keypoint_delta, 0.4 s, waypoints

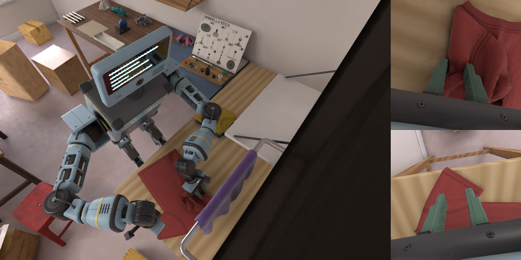R -207 965 196, -1 100 0, -81 -1 58, 30. L -8 1043 364, 34 91 -25, -60 0 -80, 27. Base. Camera 1854, -3 81 58, 100 4 0

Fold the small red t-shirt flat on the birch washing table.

R500500500 L499509500500500500500501500 B500500500
